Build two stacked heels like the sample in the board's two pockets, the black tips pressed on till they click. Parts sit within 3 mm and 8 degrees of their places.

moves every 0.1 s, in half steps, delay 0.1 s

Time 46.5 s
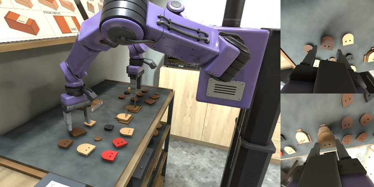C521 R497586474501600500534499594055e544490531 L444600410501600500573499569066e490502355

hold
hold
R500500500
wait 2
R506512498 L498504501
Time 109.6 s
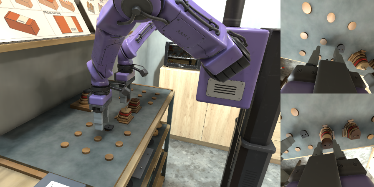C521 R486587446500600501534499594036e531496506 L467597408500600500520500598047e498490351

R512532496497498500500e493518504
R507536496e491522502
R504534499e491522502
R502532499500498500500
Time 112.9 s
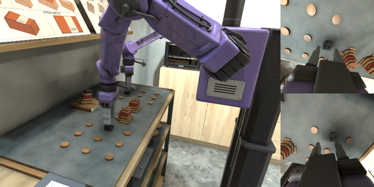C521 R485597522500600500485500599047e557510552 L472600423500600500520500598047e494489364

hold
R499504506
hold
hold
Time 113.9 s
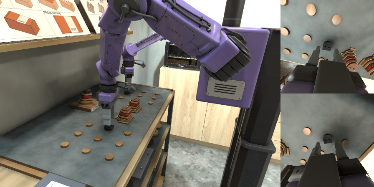C521 R485600526500600500483500599047e557512553 L472601423500600500520500598047e493489364

L500534500
L500526500e491518508
L500516500500500500500
hold
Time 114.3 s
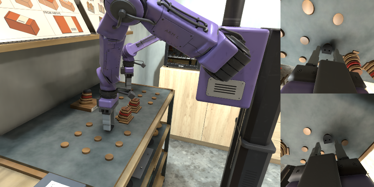C521 R485600526500600500483500599047e557512553 L472607423500600500520500598047e491492367

L500504500
hold
L500500500500500500484
hold
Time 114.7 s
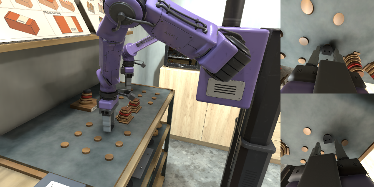C521 R485600526500600500483500599047e557512553 L472608423500600500520500598047e491493367

hold
hold
L500498500500500500497
L501484502
L505466506500502500500
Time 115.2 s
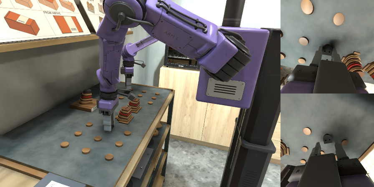C521 R485600526500600500483500599047e557512553 L472608423500600500520500598033e491493367

L515444524500504500500
L527430545500508500500e517466512
L541426570500514500500e516464529
L551428585500516500500e516466541
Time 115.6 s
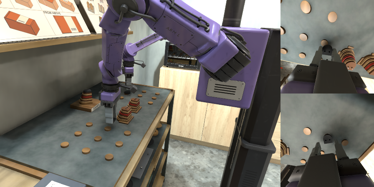C521 R485600526500600500483500599047e557512553 L474599427500600500523500597033e493489367

L555438589499516498500e513470551
L551446585500514500490e512476552
L541460570500512500500
L531470554
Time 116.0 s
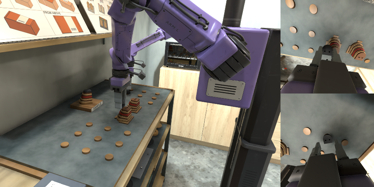C521 R485600526500600500483500599047e557512553 L482590440500600500531500595033e495484374

L519484533
hold
hold
hold
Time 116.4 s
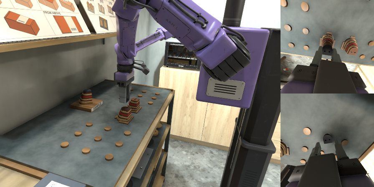C521 R485600526500600500483500599047e557512553 L486587446500600500533500594033e497482379

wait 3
L509510498
L515520496
L516530495
L512534496
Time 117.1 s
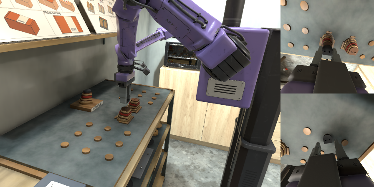C521 R485600526500600500483500599047e557512553 L486588445500600500533500594033e497482379

L506534498
L503534497
L502530499
L500528500e491518508
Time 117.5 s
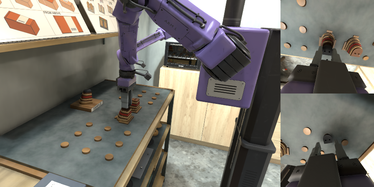C521 R485600526500600500483500599047e557512553 L488593445500600500533500594033e496484382

L501526502
L500530500
L500532500
L500528500
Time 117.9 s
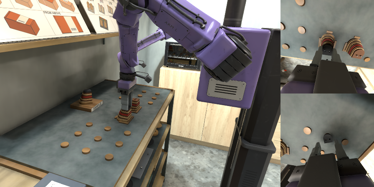C521 R485600526500600500483500599047e557512553 L488595445499600500533500594033e495485383

L500516500
L500504500
L500498500
L500494500
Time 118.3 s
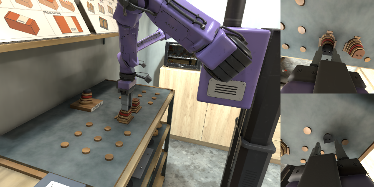C521 R485600526500600500483500599047e557512553 L488595445499600500533500594033e495485382

hold
L500494500
L500494500
hold
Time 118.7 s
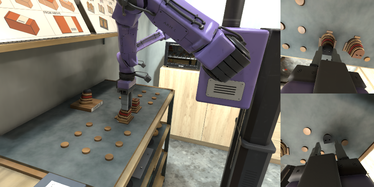C521 R485600526500600500483500599047e558512553 L488595445500600500533500594033e495485382

hold
hold
hold
R500512500 L500502500
R498524501502498499500 L500504500500498500500
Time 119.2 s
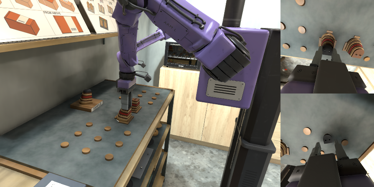C521 R485600526500600500483500599047e558512553 L488595445500600500533500594033e495485382

R498536501
R497540503 L500504500
R498536501
R500526500
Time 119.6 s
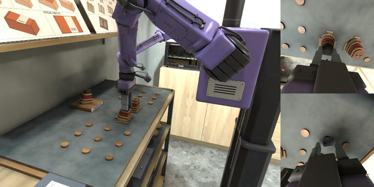C521 R484605527501600500482500598047e556514552 L488595445500600500533500595033e495485382

R500516500
hold
hold
hold
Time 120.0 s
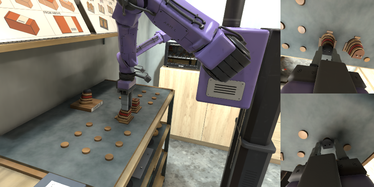C521 R484608527500600500482500598047e555515552 L488595445500600500533500595033e495485382

R500500500500500500484 L500500500500500500512
hold
hold
hold
R502498499 L500498500500500500540
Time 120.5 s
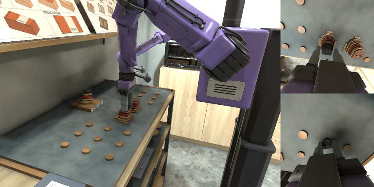C521 R484608527500600500482500598033e555515552 L488595445500600500533500595045e495485382

R504486492500502500497 L501488494500500500540
R505472481500504500500 L499476486500500500519
R510458453500510500500e502476496 L492462462e509482448
R516450422500518500500e494468489 L488456438e515480423
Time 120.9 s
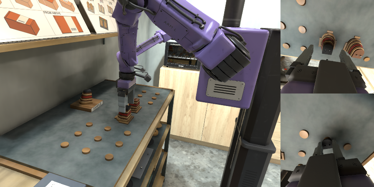C521 R485606526500600500483500599033e555514552 L488594444500600500533500595094e496484381

R521446395500526500500e486458480 L484452415e522480400
R525446379500534500500e478450469 L480450400e530482388
R526446370500538500500e471446459 L480450393e538486382
R529448368500542500500e468444451 L481454391e543492382
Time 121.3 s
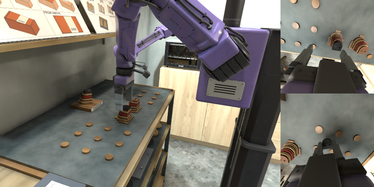C521 R487598512500600500495500600033e553508549 L485587433500600500532500595094e499481367

R529450365500542500500e464444444 L483460397e545500391
R529452368500540500500e464444437 L484468407e542506403
R527458375500536500500e465450435 L486484426
R526468386499530498490 L491498445
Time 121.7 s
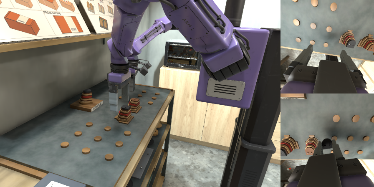C521 R491590491500600501517500598033e548499541 L482580417500600501532499595094e505480349

R520482411499522498500 L493504467
R514496435499516498500
R510502461
R505504481
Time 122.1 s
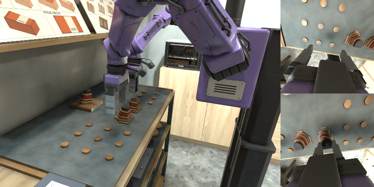C521 R495586475500600501531499595033e543493532 L481580410500600500533500595094e508482343

hold
hold
hold
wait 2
R507510499
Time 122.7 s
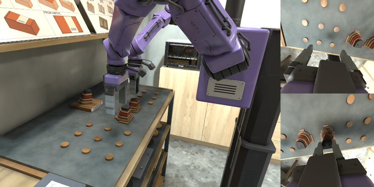C521 R495587472501600500533500594033e542493530 L481580410500600500533500595094e508482343

R512522498500500503500
R513532497
R510536497e492518499
R506534498e490522500
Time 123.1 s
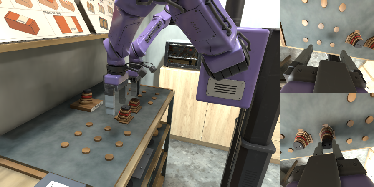C521 R497590472500600500533500594033e542493530 L481580410500600500533500595094e508482343

R502532499
R500528500
R500528500
R500526500
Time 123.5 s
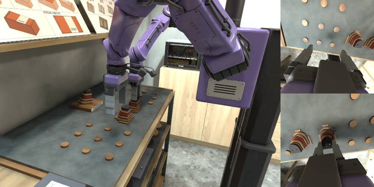C521 R497595472499600500533500594033e540497530 L481580410500600500533500595094e508482343

R500530500
hold
hold
R500518500
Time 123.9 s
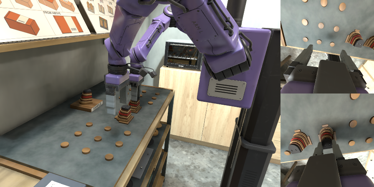C521 R497595472499600500533500594033e540497529 L481579410500600500533500595094e508482343

R500506500
R500500500
R500496500
R500494500
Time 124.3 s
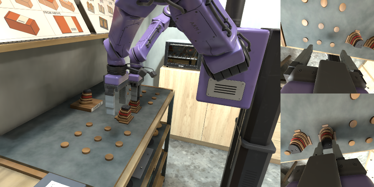C521 R497595472499600500533500594033e540496529 L481580410500600500533500595094e508482343

hold
hold
hold
hold
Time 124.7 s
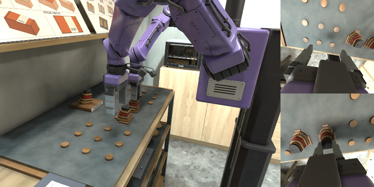C521 R497595472499600500533500594033e540496529 L481580410500600500532500595094e508482343

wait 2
R500502500500502500500
hold
R500504500
R500502500500502500512
hold
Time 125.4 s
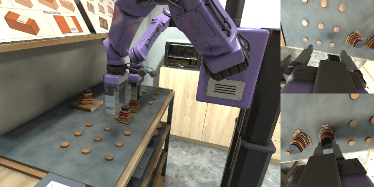C521 R497595472500600500534500594033e540496529 L481580410500600500533500595094e508482343

hold
hold
R501498502500500500540
R504488505500500500540e506502511
